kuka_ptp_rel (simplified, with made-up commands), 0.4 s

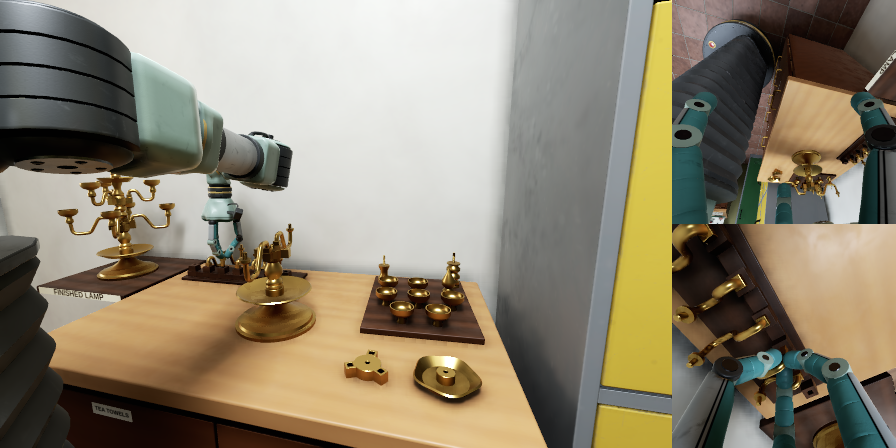R joints 79 41 -74 60 -136 113 80, 607 -372 976, -1 4 -100, 16 99 4, 5, tips 0 -11 146, 7 4 145, -10 6 146. L joints 89 30 -64 106 -116 125 40, 431 73 1152, -14 -28 -95, 99 4 -16, 142, tips 0 82 147, 71 -41 147, -71 -41 147. Torso joints 430. Base. Camera -272 -296 1198, 89 -42 -18, -43 -90 -2

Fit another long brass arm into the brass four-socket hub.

R: PTP_REL {A1 5.92, A2 14.13, A3 -4.46, A4 24.93, A5 4.67, A6 5.17, A7 -20.17}
R: GRIP(0.0)
R: SET_thumb({thumb_x 0.0, thumb_y 4.4, thumb_z -2.0})
R: SET_index({index_x -4.4, index_y -2.5, index_z -2.7})
R: SET_middle({middle_x 4.2, middle_y -3.5, middle_z -3.1})
L: PTP_REL {A1 0.01, A2 -0.03, A3 -0.05, A4 -0.10, A5 -0.01, A6 -0.01, A7 -0.07}
